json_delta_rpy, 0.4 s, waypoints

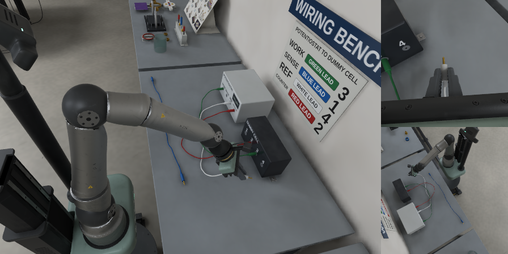R 544 17 82, 57 -28 -78, -44 -90 0, 11. Base. Camera 222 -343 796, 19 64 -74, 97 -22 7

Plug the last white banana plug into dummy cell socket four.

{"arm": {"position": {"x": 34.2, "y": 38.5, "z": -15.0}, "rotation": {"roll": 0.3, "pitch": 0.1, "yaw": 22.0}, "grip": 0.00}, "base": {"forward": 0.0, "left": -0.5, "turn_left": 0.0}}
